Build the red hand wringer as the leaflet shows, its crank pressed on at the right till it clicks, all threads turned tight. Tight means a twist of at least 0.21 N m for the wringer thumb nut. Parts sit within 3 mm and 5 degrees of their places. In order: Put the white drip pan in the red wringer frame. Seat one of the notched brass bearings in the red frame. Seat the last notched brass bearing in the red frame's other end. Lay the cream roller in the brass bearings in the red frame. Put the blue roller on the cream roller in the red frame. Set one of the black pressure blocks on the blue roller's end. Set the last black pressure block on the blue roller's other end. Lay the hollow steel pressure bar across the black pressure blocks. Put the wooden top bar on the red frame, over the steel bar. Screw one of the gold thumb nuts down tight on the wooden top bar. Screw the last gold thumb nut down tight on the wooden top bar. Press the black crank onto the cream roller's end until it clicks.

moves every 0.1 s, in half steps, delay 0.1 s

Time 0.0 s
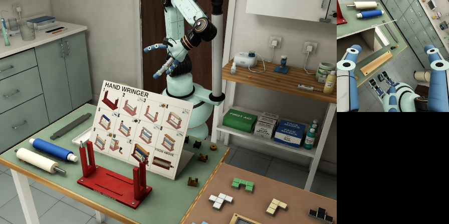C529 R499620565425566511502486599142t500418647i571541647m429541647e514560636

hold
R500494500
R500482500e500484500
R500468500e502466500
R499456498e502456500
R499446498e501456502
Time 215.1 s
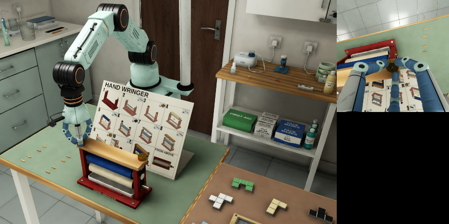C529 R435656475501600499467501594021t500481645i516503644m486515645e457569556

R504498501500526500500
R504498501500520500500t501519490i471506486
R504498499
R504498499500504500500
hold
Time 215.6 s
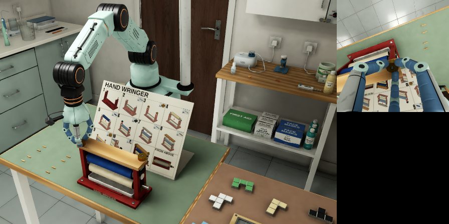C529 R435656475501600499478501598021t500481645i515504644m486515645e457569556

Rt501515493i477503490m515473486
R504498499500500500500t500505498i493500498m506493497
R504498499500498500500t500499500i501501500m499500500
Rt500497500i502502500m497501500
Rt500496500i502503500m495500500
hold
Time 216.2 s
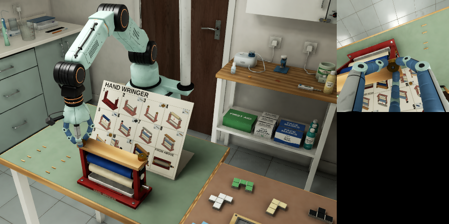C529 R435656475501600499477501597027t500479645i519505645m485518646e457569556

Rt500499500i500502499m498500500
hold
R500498502
R498486501
R498472500500502500500t500497502i501506502m496495501
R498466500t500498502
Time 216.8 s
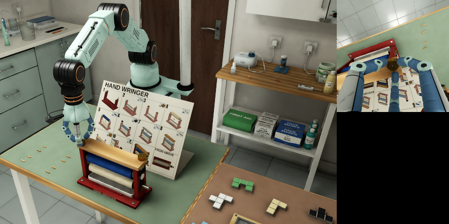C529 R435654475501600499478501598030t500477645i520507644m482517646e457569556

R495468505498500501500t500498501
R484476523495494503500
R474482545490488506500
R468486570485484509500
R462490592485480509500
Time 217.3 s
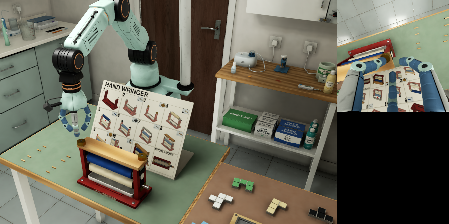C529 R431647482498600494473506596034t500475646i521513646m478512647e457561563

R466500603487478509500
R470512602492480508500
R477524601496480507500
R478532602501480504500
R479536598506482501500
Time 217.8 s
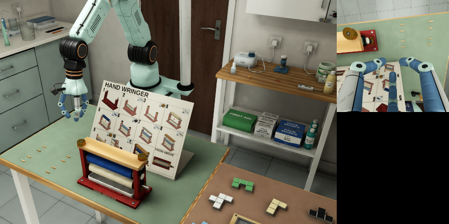C529 R422650509493598483454512588034t500475646i521513646m478512647e459545586

R479540598511484499500
R478540594516486496500
R478540594520488495500
R482540595525488492500
R486538596528486488500
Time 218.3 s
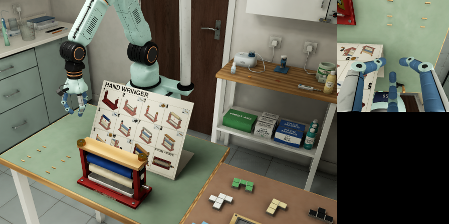C529 R416661536497600495442503581034t500475646i521513646m478512647e457542593

R495538594530486487500
R505540594533488486500
R519542589535488484500
R529542582534488482500
R540542572532490481500
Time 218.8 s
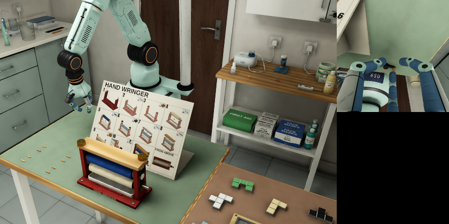C529 R418672563510596524431489572034t500475646i521513646m478512647e450545590

R545540559527492484500
R543532544522494487500
R534526529517496490500
R524518518512498493500
R516512510508500494500
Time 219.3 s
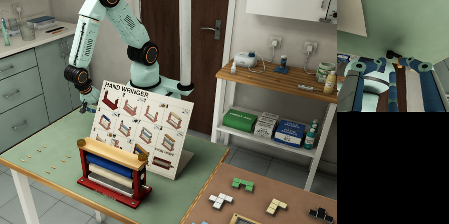C529 R429681576520587545425484565034t500475646i521513646m478512647e445551582

R509508504505500495500
R503504503
R502502500502500500500
R500500500
hold
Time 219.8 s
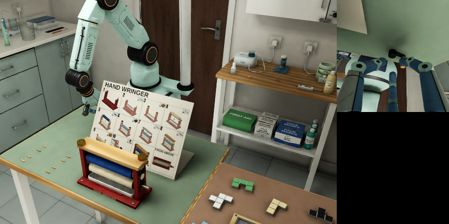C529 R431682577522585548425483564034t500475646i521513646m478512647e444553580

hold
hold
hold
R500502500
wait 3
R505508505
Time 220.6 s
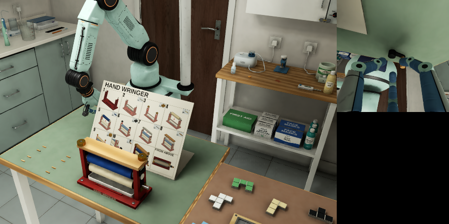C529 R431683577522585548425483564034t500475646i521513646m478512647e444554580

R508520510500502498500
R509528515
R510534517
R512536519
R512534519
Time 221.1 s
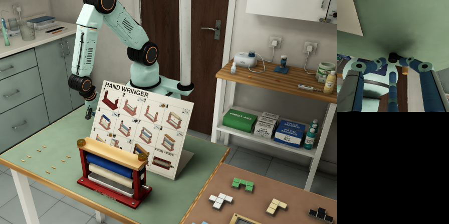C529 R433689581523584548425484565034t500475646i521513646m478512647e441556577

R508526517
R505518512
hold
hold
R500500500t500506500i496497500m505497500
